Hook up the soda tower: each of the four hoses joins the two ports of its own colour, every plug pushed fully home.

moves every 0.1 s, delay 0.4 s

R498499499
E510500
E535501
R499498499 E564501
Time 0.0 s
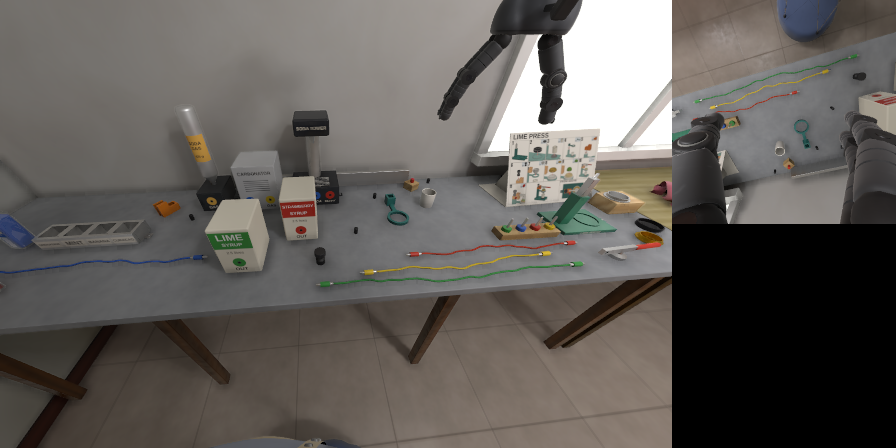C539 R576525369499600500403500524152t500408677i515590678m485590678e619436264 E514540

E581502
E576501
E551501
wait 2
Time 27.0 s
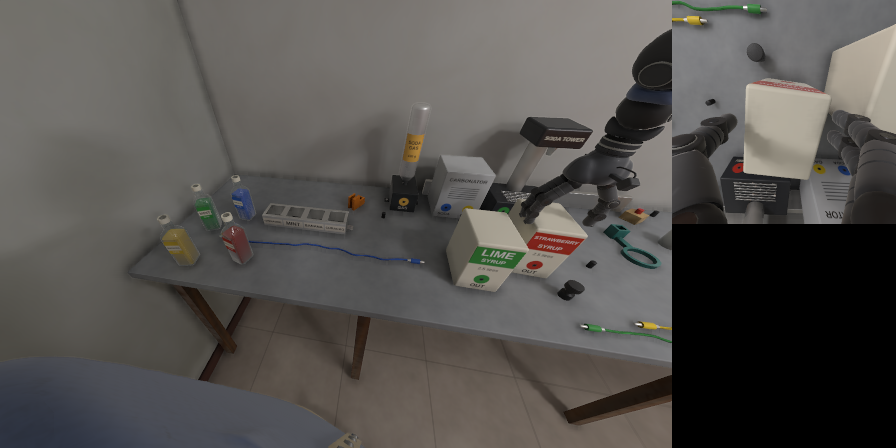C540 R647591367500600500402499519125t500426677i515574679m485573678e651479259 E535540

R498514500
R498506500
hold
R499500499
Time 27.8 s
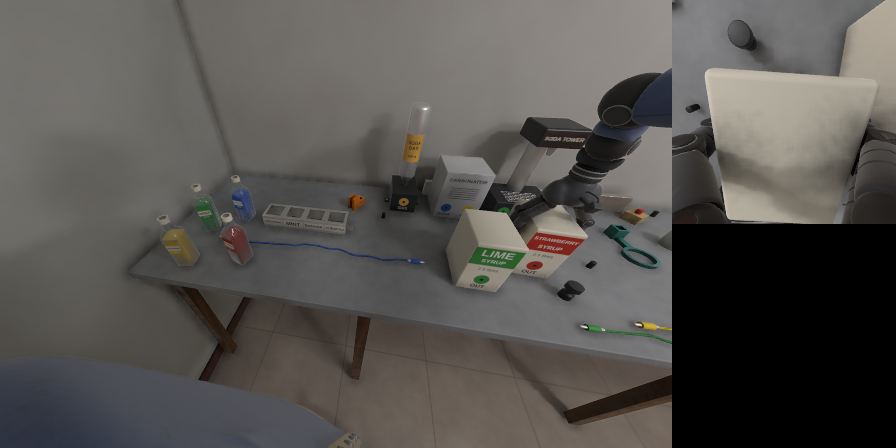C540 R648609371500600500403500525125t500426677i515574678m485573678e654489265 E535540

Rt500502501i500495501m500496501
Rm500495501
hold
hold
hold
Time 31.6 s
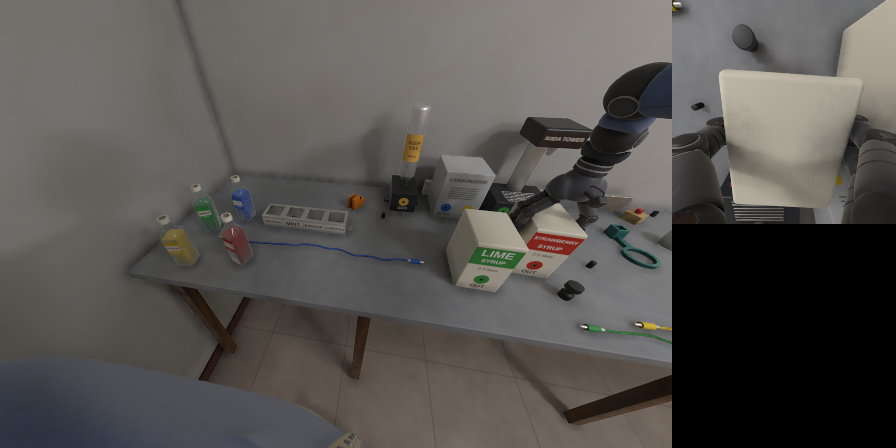C540 R648605371500600500403500525115t500432678i515570679m485570679e653487264 E535540

Rt500508500i500492501m500491501
Rt500509500i500491501m500490501
Rt500510500i500490501m500489501
R499497499t500511500i500489501m500488501
R499494499i500488501
R499490500t500512500m500487501
R499486500
R499484499t500514500i500486501m500485501
R499488499
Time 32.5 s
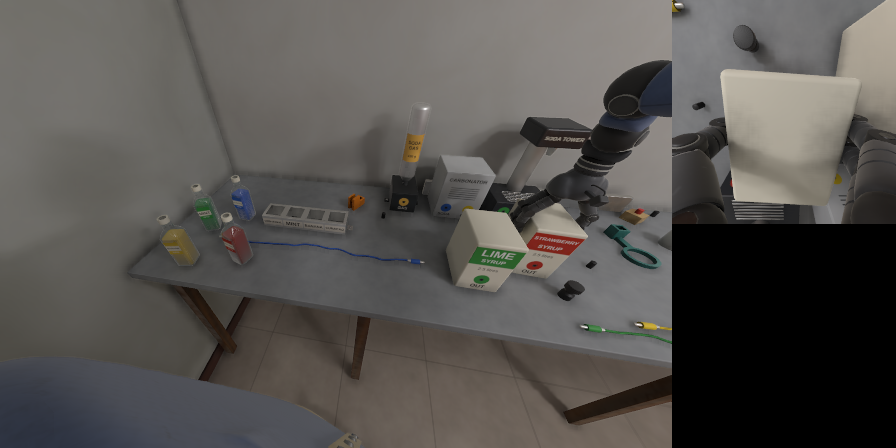C540 R648604371500600500403500525110t500436677i515568678m485568678e653487264 E535540

R499490500t500516500i500485501m500484501
hold
Rt500518500i500484501m500483501
R499496499t500514500i500488501m500487501
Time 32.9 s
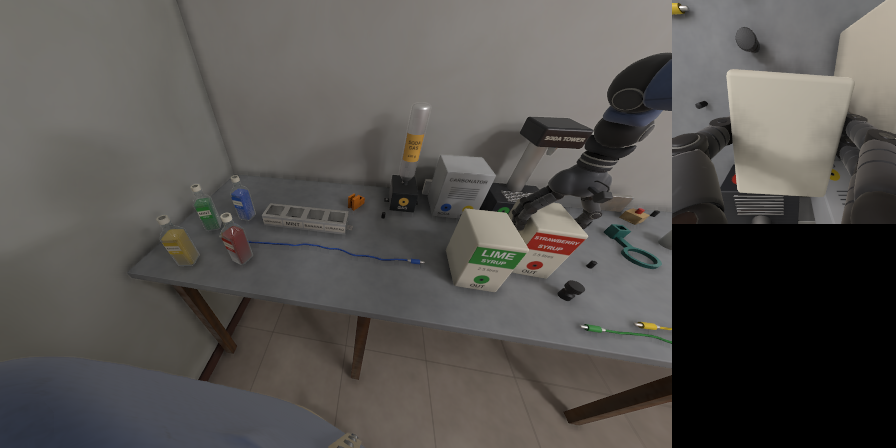C540 R648601371500600500403500525110t500436677i515568679m485568678e652486263 E535540

Rt500505500i500496500m500496500
R499494500t500499500i500501500m500501500
R499491501t500498500i500502500m500502500
R499488502t500498500e495496504
R500486506i500501500e492496508
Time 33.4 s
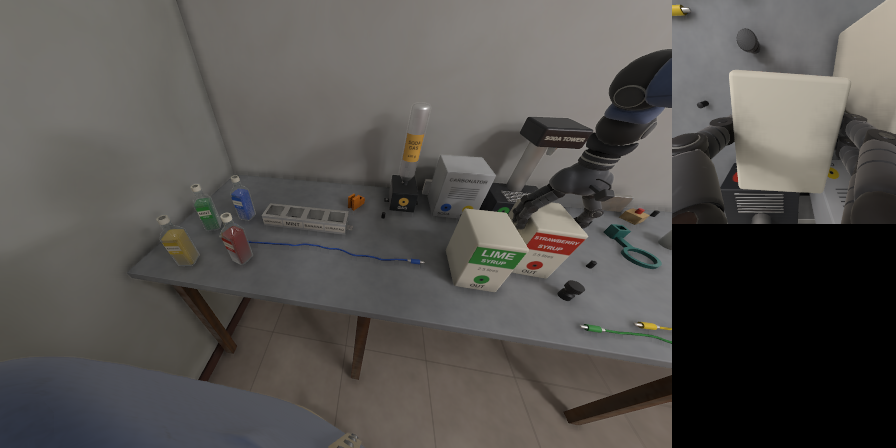C540 R648600371500600500403500525110t500436677i515568679m485568678e652485263 E535540

R501483512e489497512
R502485521e486500520
R503489525i500499500e484502525
R501494518i500498500m500499500
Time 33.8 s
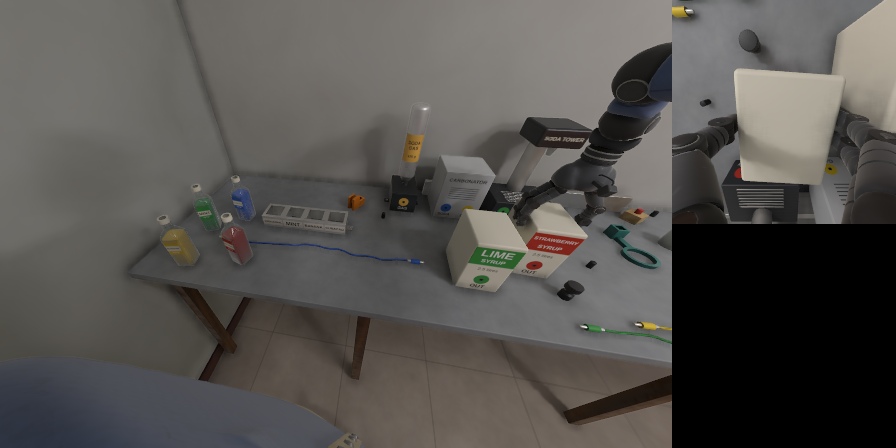C540 R648598371500600500403500525114t500433677i515570678m485570678e651484264 E535540

hold
hold
Rm500499500
R499499501t500498500i500497500m500497500
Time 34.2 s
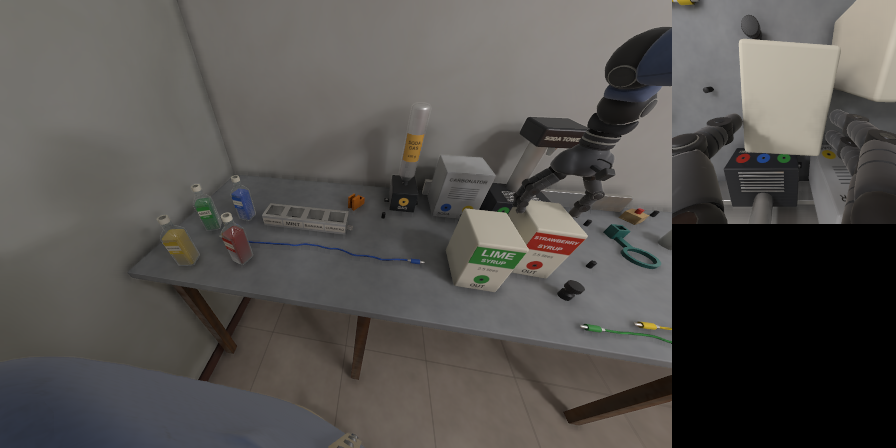C540 R650592380500600500403500525116t500432677i515570678m485570678e646482270 E535540

R501499509499501500500i500489500m500489500
R503499517m500489500
R506500527497502501500t500500499i500501500m500501500
R510504532494503501500t500512501i500496501m500496501
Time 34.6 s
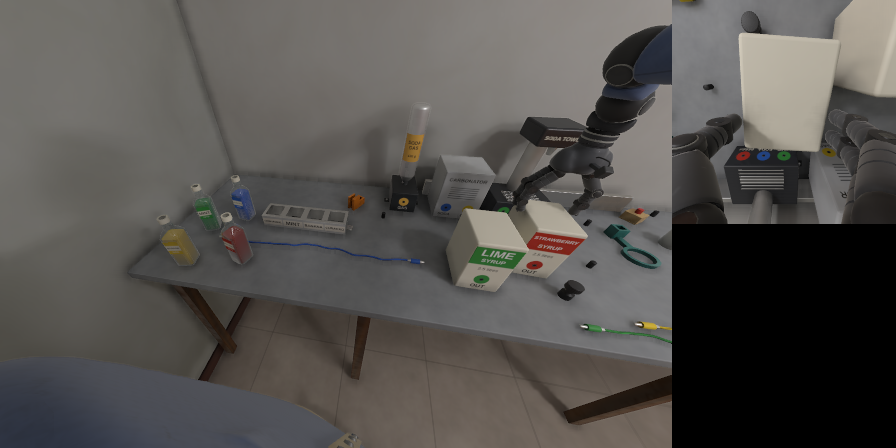C540 R650592381500600500403500525115t500432677i515569678m485569678e645482271 E535540

R509515529493504501500t500523500i500486501m500486501
R504526521493504501500t500529499i500477500m500479500
R502533510494504501500t500524499i500475500
R501537502495504501500t500519497i500474499m500485498
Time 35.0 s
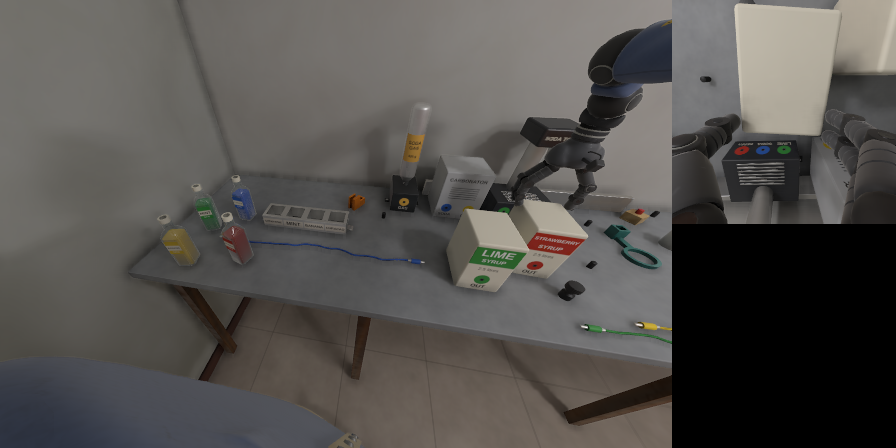C540 R652592389498600497404499527113t500430677i515565678m485565678e640485280 E535540

R501539497497502500500t500515497i500480498m500486498
R499537498t500520494i500479495m500480495e503524509
R498524498
Ri500489496m500490496
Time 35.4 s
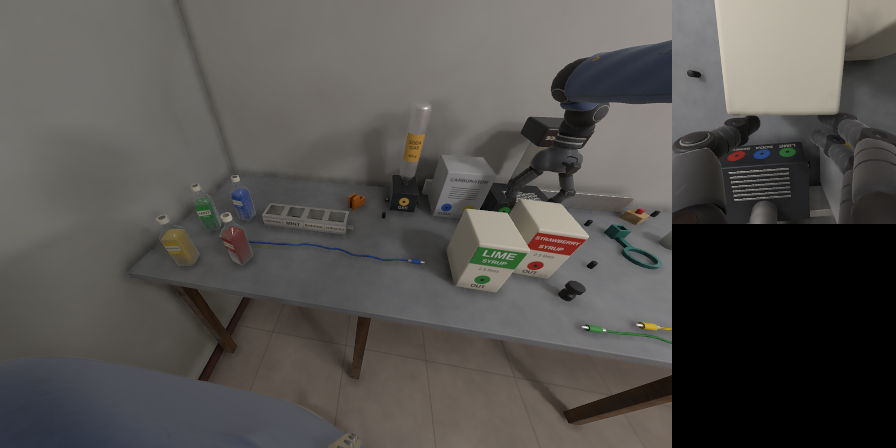C540 R654603396495599487405499532066t500458676i515549679m485546678e628497299 E535540

Rt500502497i500495497m500497497
hold
R498498499500500500500t500499498i500497497m500500498
R498498499t500500498i500497497m500500498
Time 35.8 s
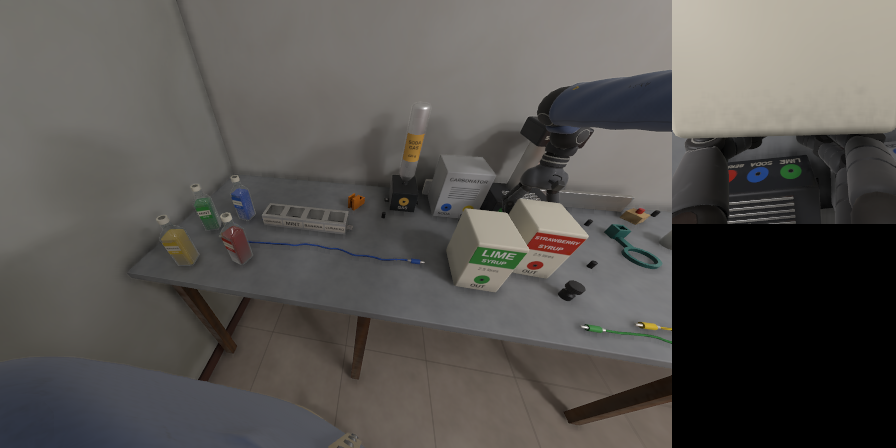C540 R654616396494599485406500534026t500479671i515528674m485526674e628505302 E535540

Rt500500498i500498497m500500498
Rt500500498m500500498
Rt500500498i500499498m500500498
R499501499t500496499i500501498m500503499
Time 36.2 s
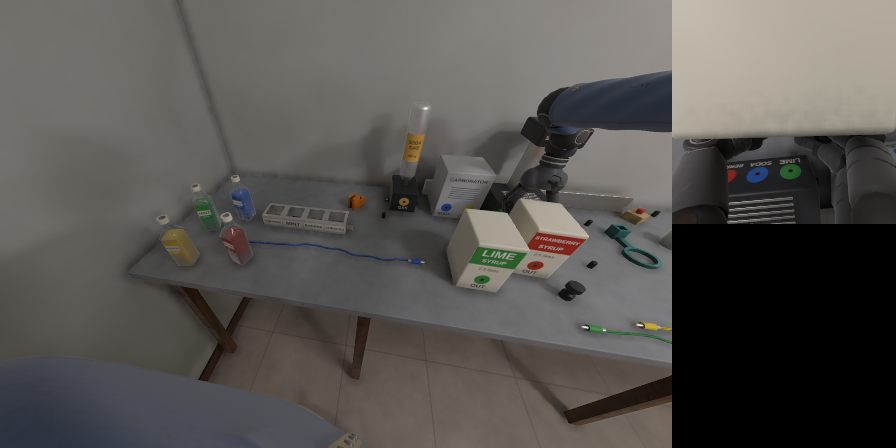C540 R654616396494599485406500534023t500479668i515526671m485524671e629505302 E535540

R499509498t500493501i500504499m500505500
R499518498t500492502i500505500m500506501
R500525498t500481503i500515501m500514501
R499525497t500484501i500516501
R498518494i500515500
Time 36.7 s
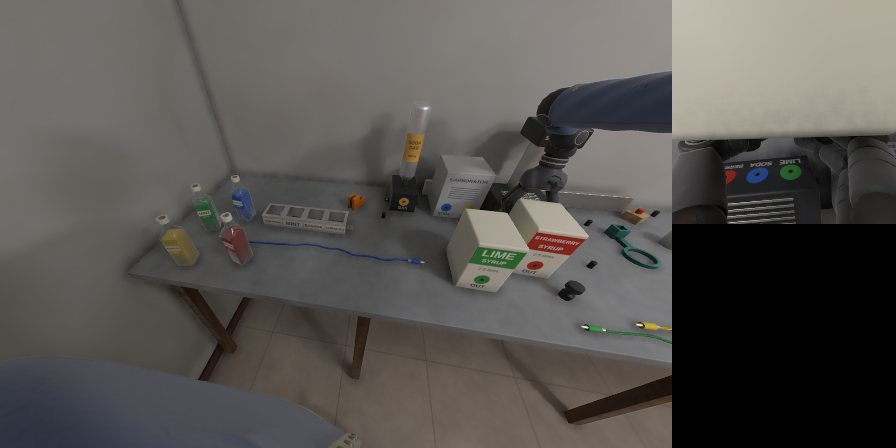C540 R654616396495599485406500534023t500479665i515525669m485524668e629505303 E535540

R497509491t500495500i500511500
R496504487m500502500
R495502484
R495502482t500500499i500503502
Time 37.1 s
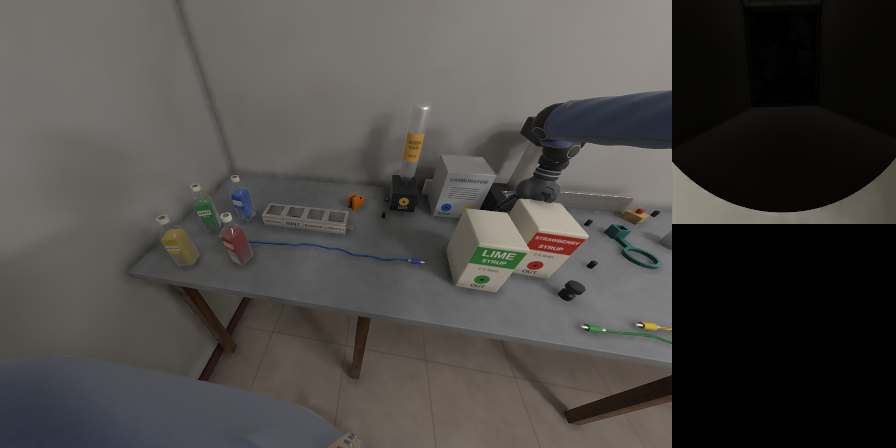C540 R654626396494599485406500534055t500460668i515539669m485538669e631511303 E535540

R495501482i500501503
R495501482
R496501484i500498502
R497501488i500497502
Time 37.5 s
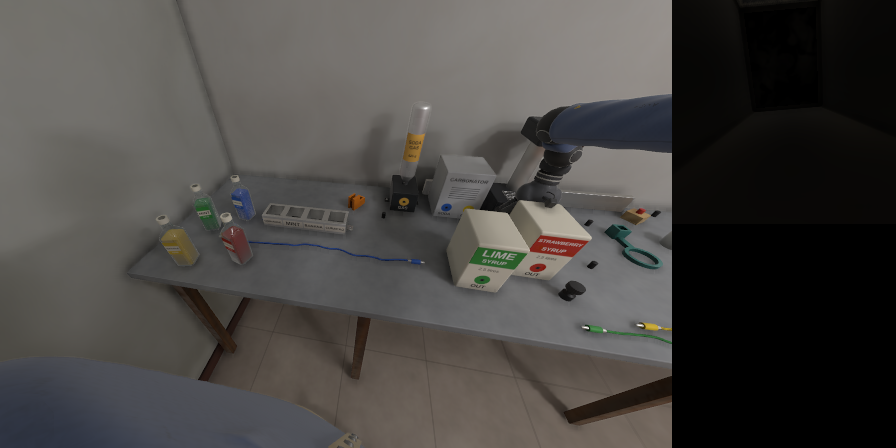C540 R654628392494599486406499535062t500459668i515545667m485540669e635510299 E535540

Rt500498501i500495501
Rt500497501i500494501
Ri500494500
Ri500493500
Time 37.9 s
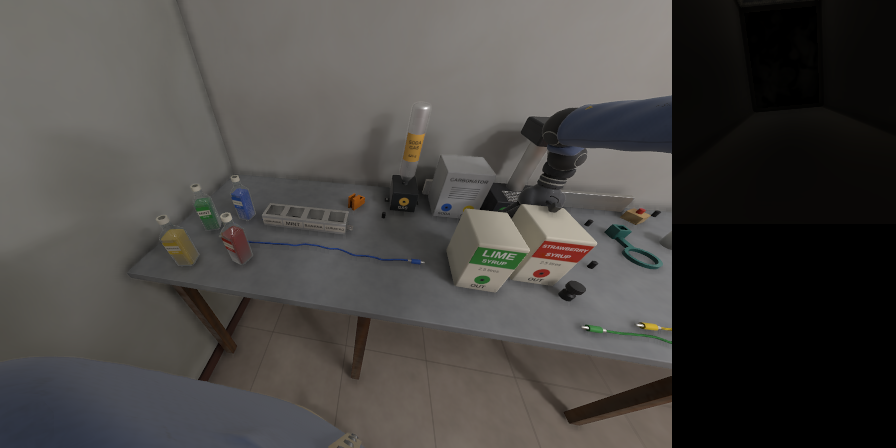C540 R653628387494599486406499534061t500460667i515547669m485540669e640508294 E535540

Ri500493499
hold
Ri500495499
Rt500501500i500496499
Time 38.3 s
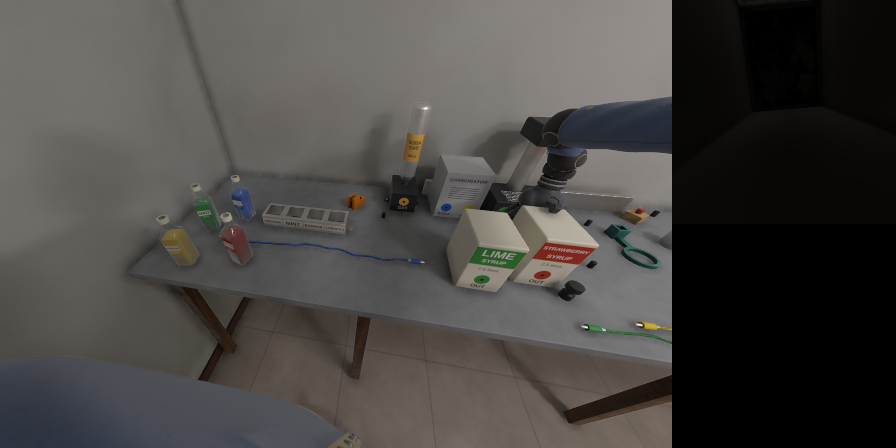C540 R653628387494599485406499534062t500458668i515544670m485540669e641508294 E535540

R499498499
Rt500503498i500496495m500497495
R498494500t500511491i500490490m500489491
R497488501t500512491i500490492m500488492
R495477503i500491495m500490495
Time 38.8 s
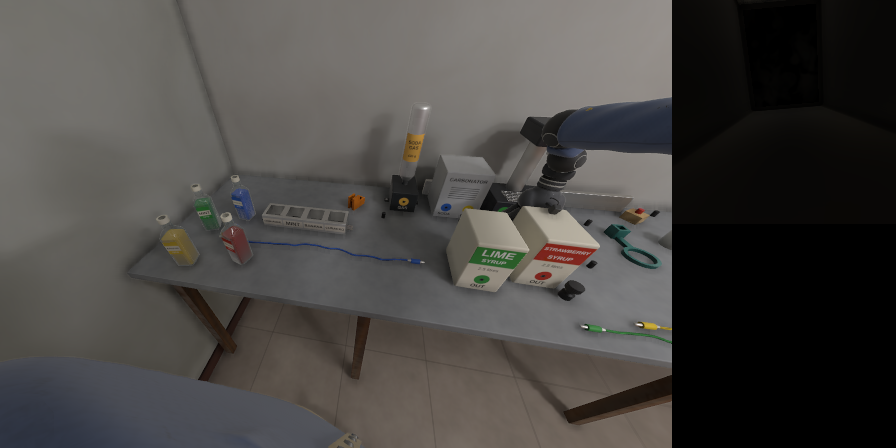C540 R653628386494599485406500534060t500457668i515539670m485540669e641508294 E535540

R493467505i500494499m500493499e485485507
R489456507t500502500
R486448509t500502500m500498500
R482446509500502500500t500503501e473474508
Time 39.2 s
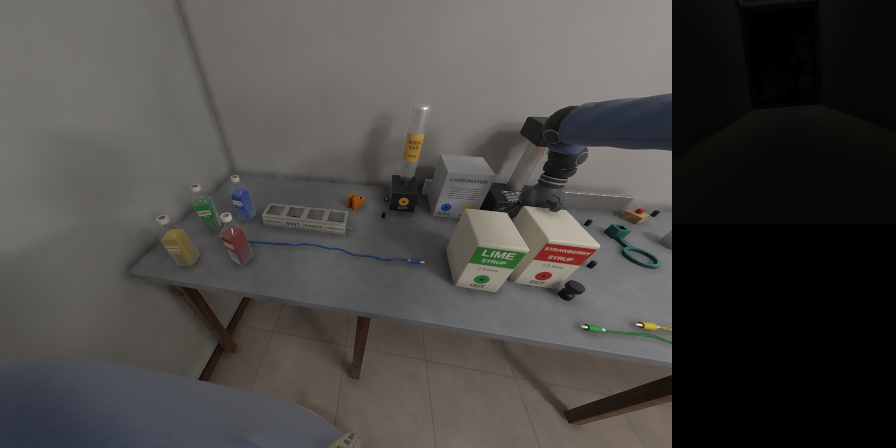C540 R652625387495599485406500534039t500468660i515529661m485530661e640507293 E535540

R478447509500504500500t500503500e469470507
R472450509501507499500e473472504
R465454509502510499500e476473501
R458463507502513499500e483478497
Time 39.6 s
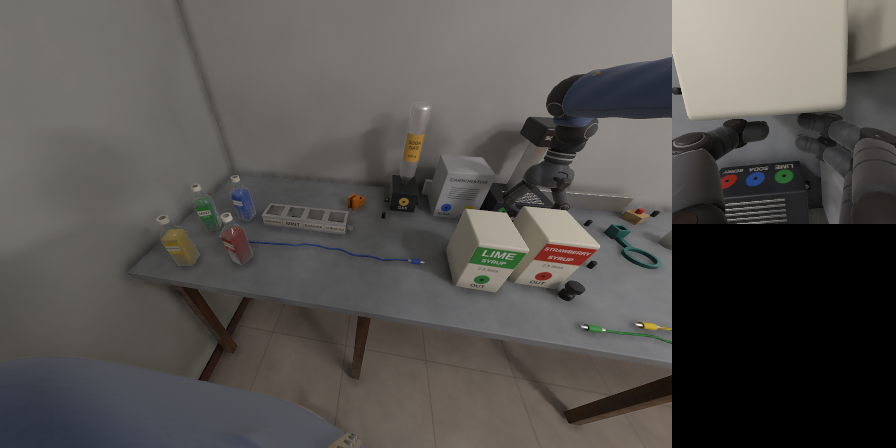C540 R648607390494599486406500534031t500471658i515525660m485525660e634498294 E535540

R452471506503515499500e492486496
R449482505503517498500e497491495
R447490503503519498500e497491496
R445496501503519498500e500496497
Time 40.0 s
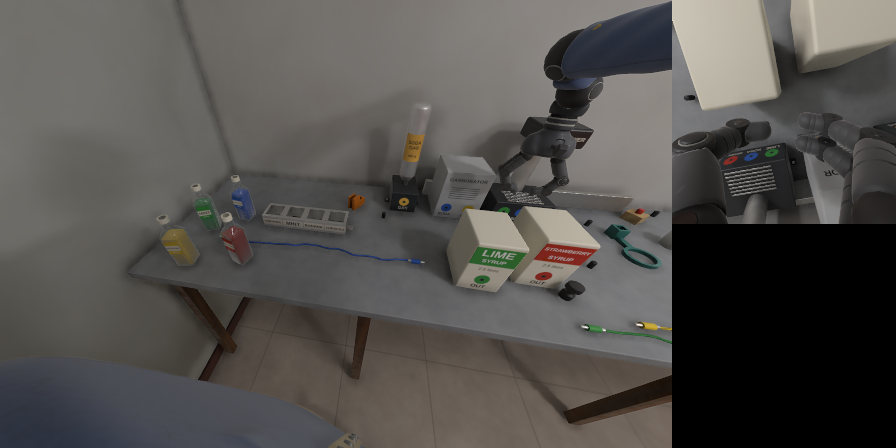C540 R638589394494599488410500543029t500473659i515525660m485525660e624483294 E535540

R444498499503519498500e504501498
R445499494503519498500e504503499
R446499490503518498500e497493497
R448499484503518498500e496491495
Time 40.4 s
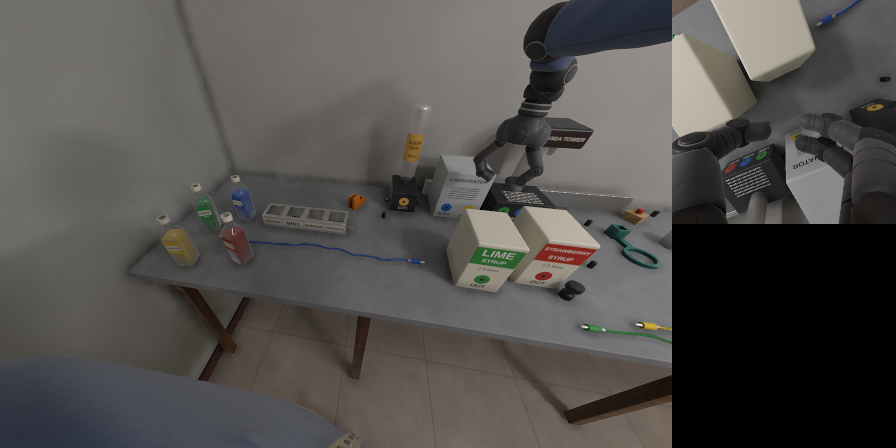C540 R618581396495600493423501563029t500473658i515525660m485525660e621476291 E535540

R449498479502519498500e499494496
R453500472502519498500e502498496
R456501468502519497500e495488493
R460507465501519497500e494488494
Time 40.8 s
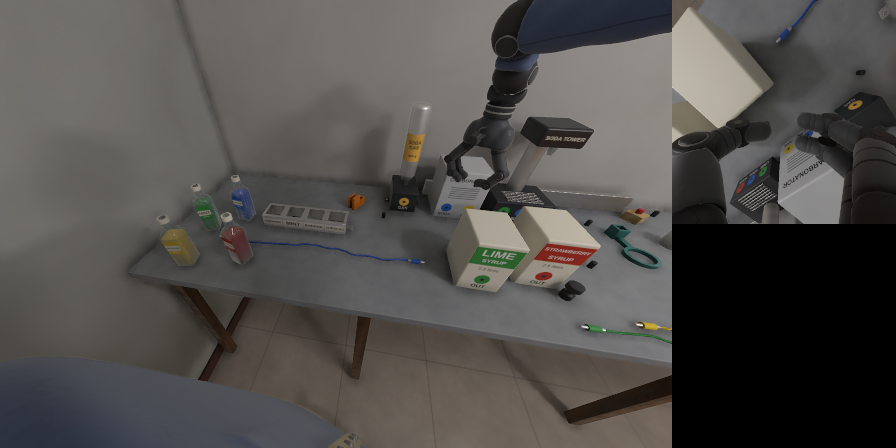C540 R592581394499600499445500584029t500474658i515525660m485525660e621474289 E535540

R463514464500519497500e498498500
R470528469500518497500e503512509
R476539476500517497500e503521517
R482549483500516498500e502527523
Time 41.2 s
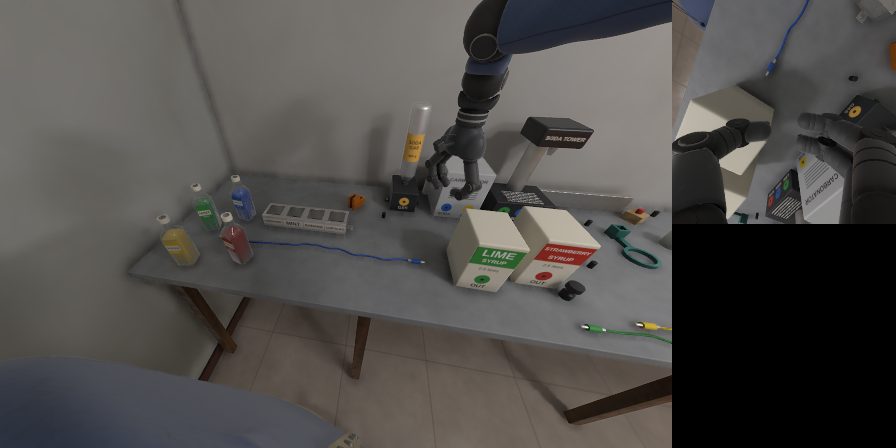C540 R573581382504600502471499596029t500474658i515525660m485525660e620469285 E535540

R487553488499514498500e501531525
R492554492499510498500e501534525
R495553495500507499500e502535523
R497543498e503529518
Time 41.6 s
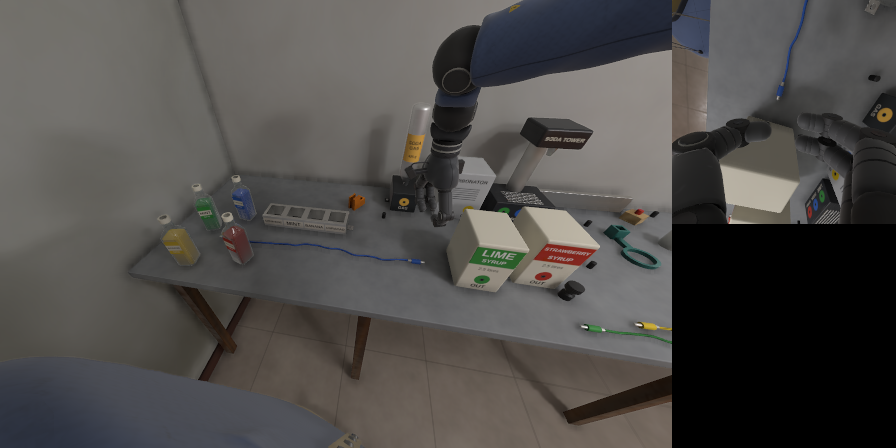C540 R562594370510600501496500600029t500474658i515525660m485525660e620472288 E535540

R498531499500501500500
R498516499
hold
R499498500
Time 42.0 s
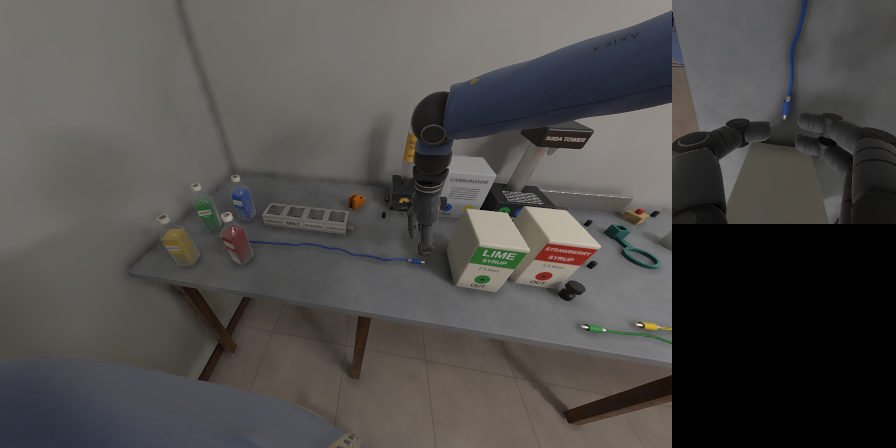C540 R560617367512599498511500599029t500474658i515525660m485525660e620484298 E535540

hold
hold
hold
R499499500
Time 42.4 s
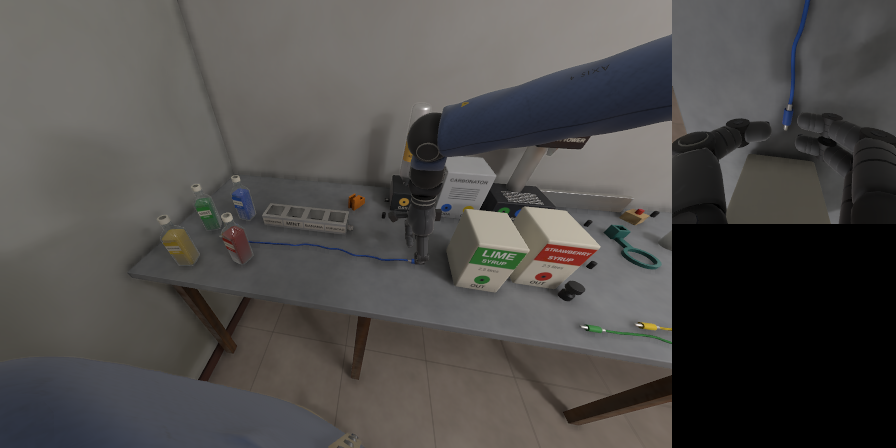C540 R559624367512599498511501599029t500474658i515525660m485525660e620490301 E535540

R500499501
hold
R499499500
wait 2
R497507501500502500500
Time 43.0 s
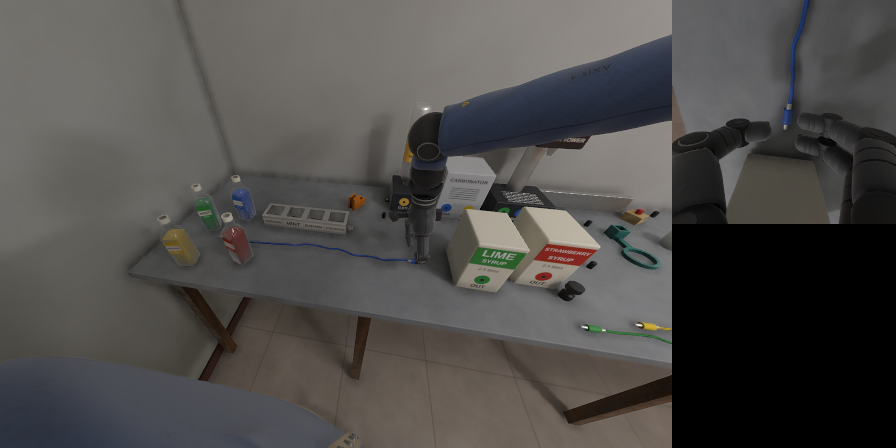C540 R560624367512599498511500599029t500474658i515525660m485525660e620490301 E535540

R495516502501503500500
R493528503501505499500e496521514
R493534503500507499500e494525517
R494533502e496525515
R497527501501502500500e500521510
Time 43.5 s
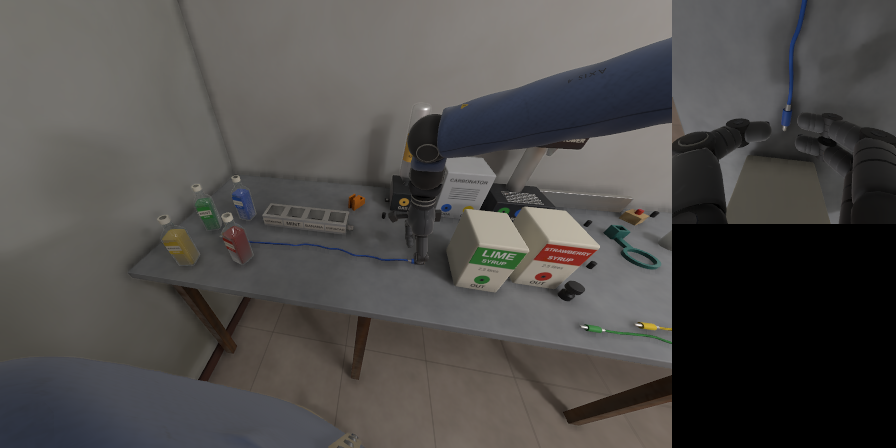C540 R559626368512599498512500599029t500474658i515525660m485525660e620491302 E535540

R499518500
R498516498t500499501i500502503m500499500
R498516498t500501501i500500503m500498500
Rt500503500i500498502m500495499
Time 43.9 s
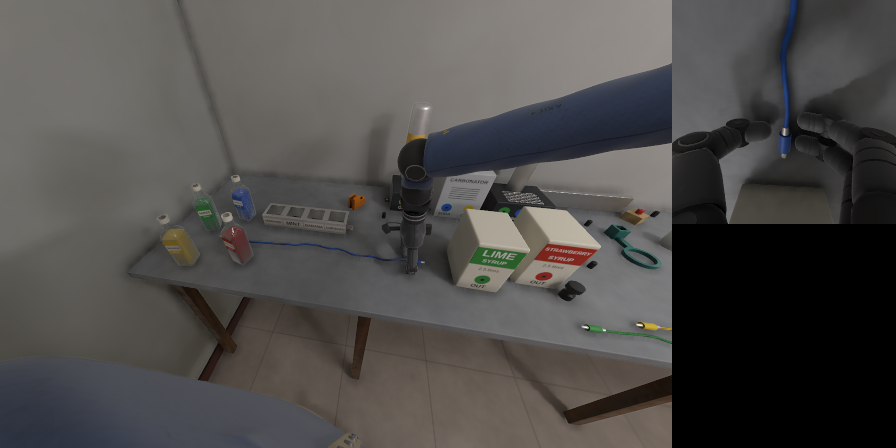C540 R558639369512599497519500598028t500474658i515524658m485525660e618500308 E535540

Rt500506500i500496502m500493499
R498515498t500507500i500495502m500493499
R498512498t500505501i500496503m500496500
R498502497t500502502m500499500
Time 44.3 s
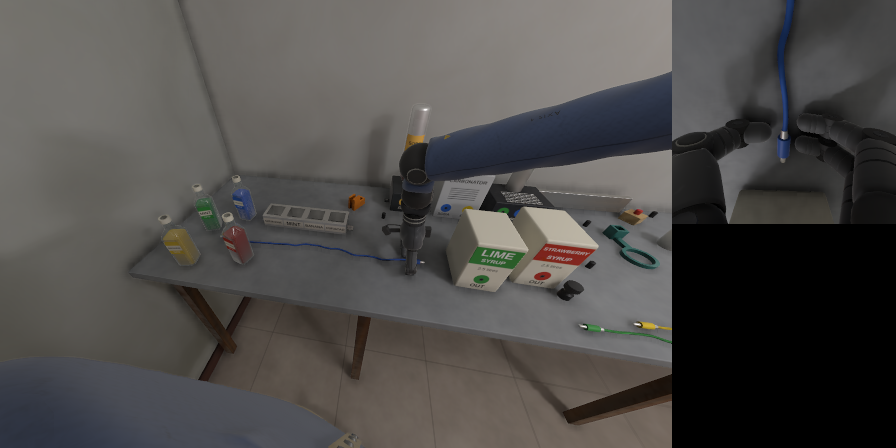C540 R558640370511599499520499598028t500474655i515524656m485525659e620502309 E535540

R498491497t500500503i500498504m500501501
R500487498498499498500t500498503i500499504m500503502
R501486499t500494503i500504503m500506502e496489498
R502491499m500506502
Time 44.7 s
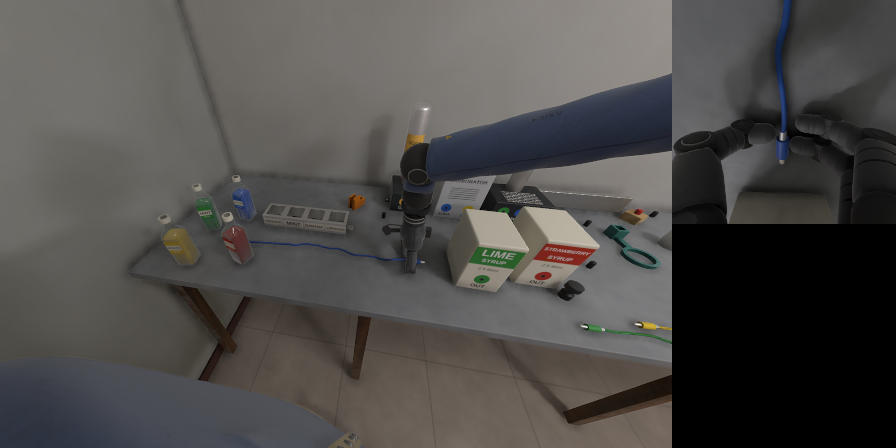C540 R558640370511599500521498598018t500480653i515522654m485518657e620503309 E535540

R502496499
R501499500
hold
hold
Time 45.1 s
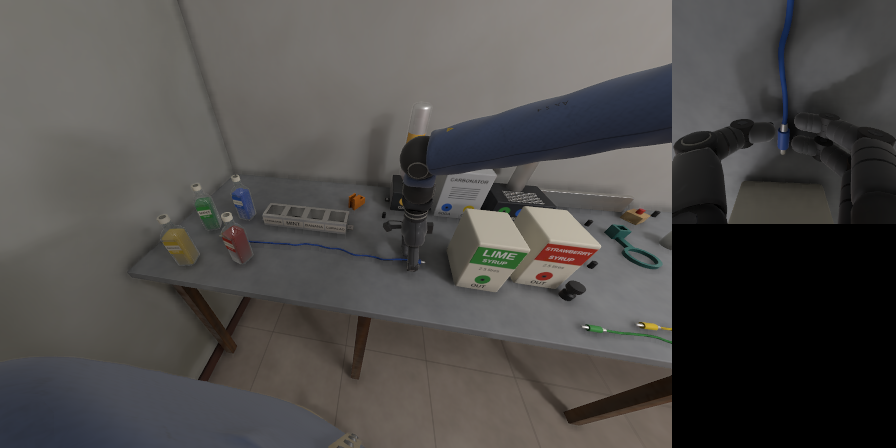C540 R558636369512599498520500598022t500477657i515522659m485522659e619499307 E535540

R499502500
R500506500500499500500
R500508500
R500507500
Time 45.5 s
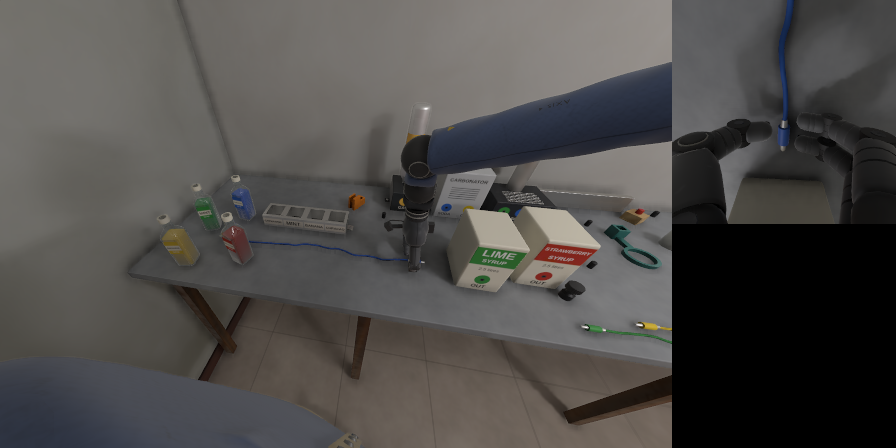C540 R559636369512599498520500598027t500475658i515524660m485524660e619499307 E535540

R499504499
R499502499
Ri500501502
hold
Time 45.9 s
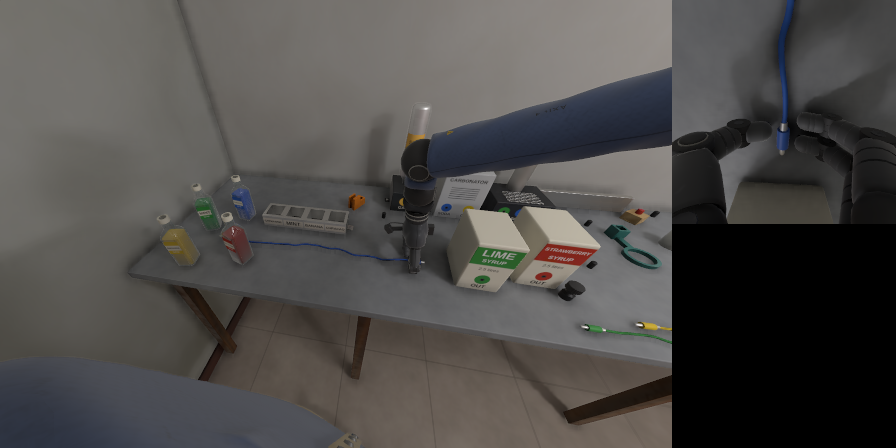C540 R559638369512599498519500598027t500474658i515524660m485524660e620500307 E535540

Rt500506500i500498502m500496500
Rt500505500i500497501m500495500
hold
Rt500503500i500497501m500495500
Ri500497501m500495500
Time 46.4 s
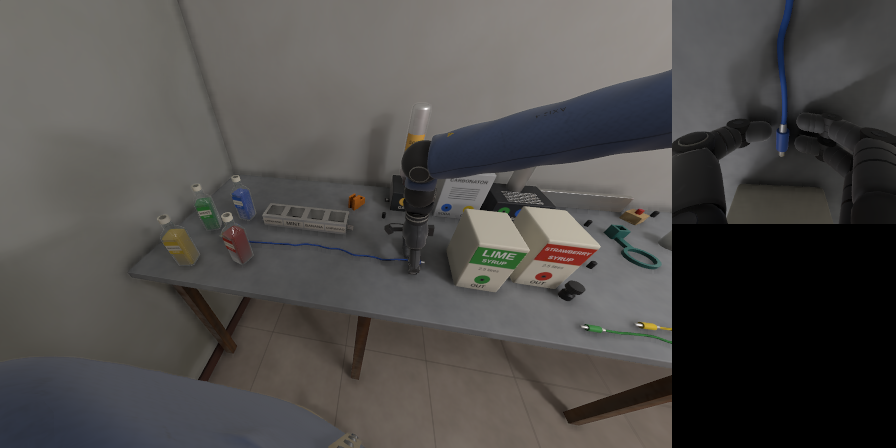C540 R559639369512599498519500598027t500474658i515524658m485524660e620501307 E535540

Rt500503500m500495500
Rt500503500i500497502m500495500
Rt500498500i500497502m500500501
Ri500497502m500501500
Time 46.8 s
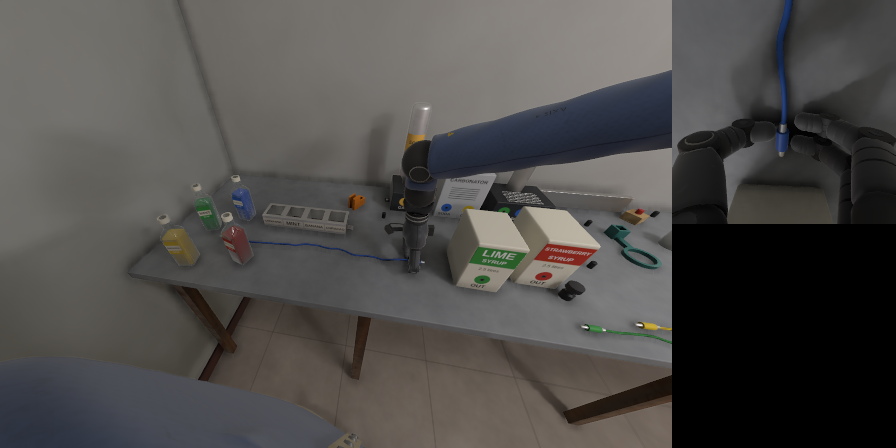C540 R560639369512599498519499598017t500480658i515521658m485519660e620501307 E535540

Ri500497501
Ri500496501
hold
Rt500501501i500500502
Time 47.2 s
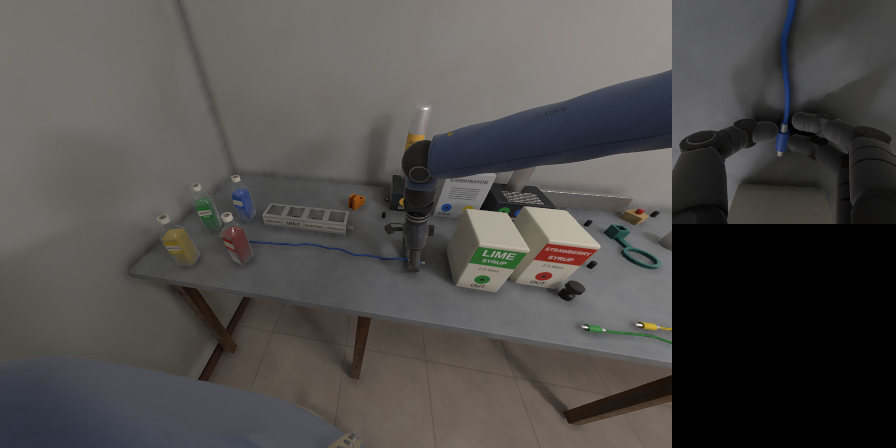C540 R560639369512599498519500598014t500481659i515518659m485516661e620501307 E535540

Rt500507498i500498500m500495498
Rt500512494i500494497m500490495
Rt500516491i500489495m500486493
hold
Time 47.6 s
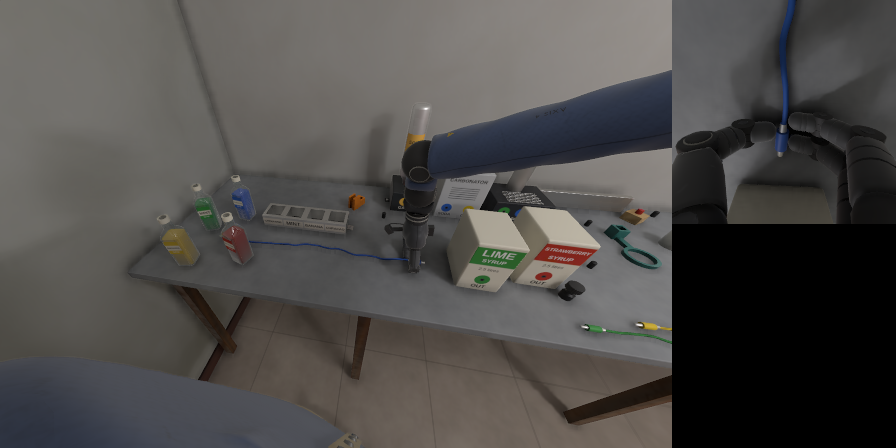C540 R560639369512599498519500598014t500479658i515514658m485517660e620501307 E535540

Rt500512494m500488494
Ri500491497m500488495
Rt500511495i500492497m500489495
Rt500510495
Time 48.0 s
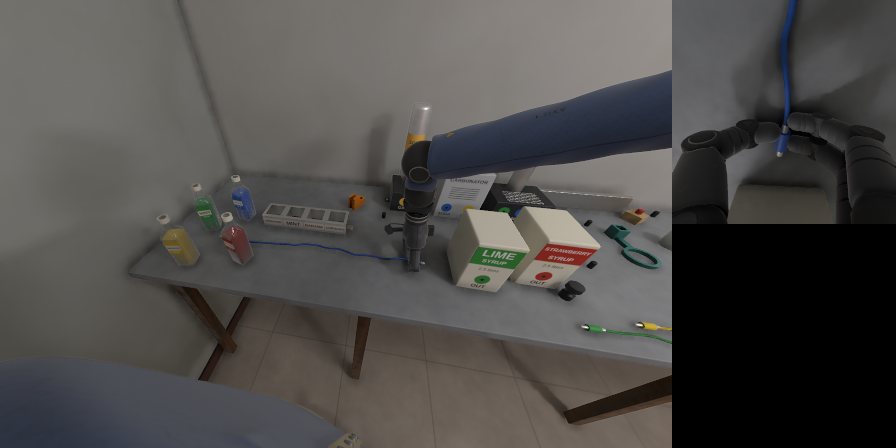C540 R560639369512599498519500598007t500484657i515513658m485514659e620501307 E535540

R498500499t500509496i500493498m500490496
R499495499t500508496i500494498
R500487500m500491496
R502473500t500507497i500495498e500484492
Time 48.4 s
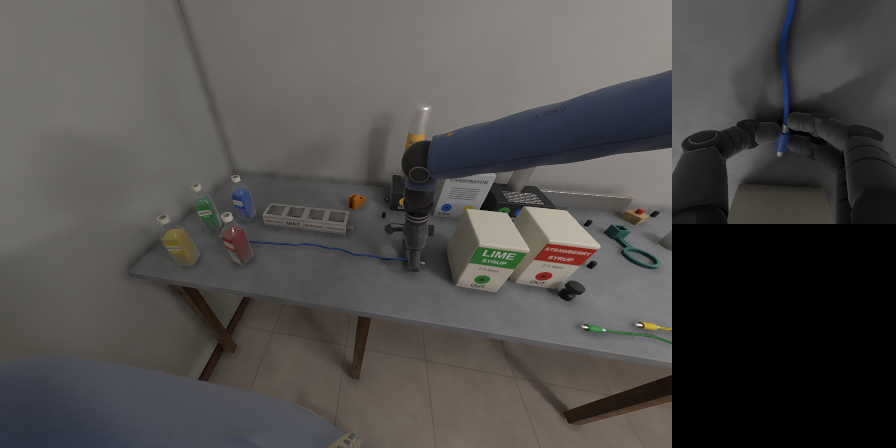C540 R560639369512599498519500598006t500485657i515512658m485514660e620501307 E535540

R503461501t500505498i500496498m500494497e500475487
R505450501500498500500e500470483
R506446501500497500500t500504498i500497498e500469481
R506443502500495500500t500503499i500498499m500496498e499467479
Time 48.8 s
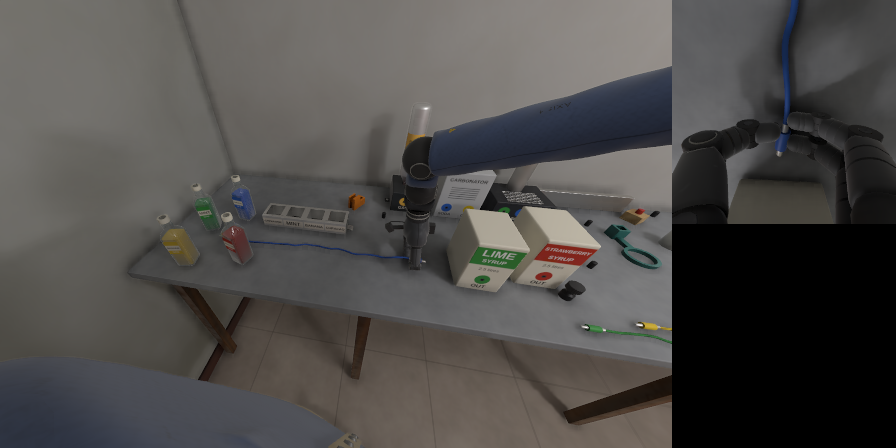C540 R560636369512599498519500598006t500484658i515513659m485514660e620500306 E535540

R506444502500493500500m500495498e497468479
R506444502500491499500t500504498i500497499e497468478
R507444502501488499500t500505498i500496498m500494498e497469477
R507444504501486500500t500506497m500494497e497469475
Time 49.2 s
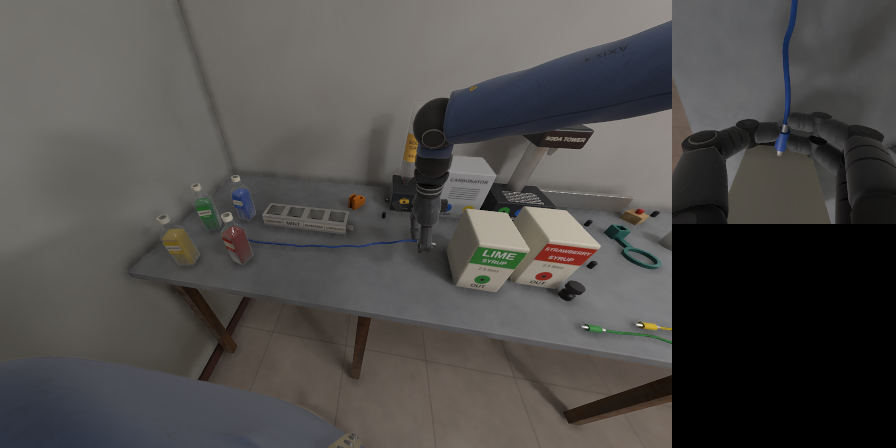C540 R562615369512599499516499599007t500484658i515513660m485514661e620487299 E535540

R509445507501484500500i500495497e496471476
R512449514501482500500m500493497e494476480
R515456522502481500500e493482486
R518474533502482500500m500494497e494493497
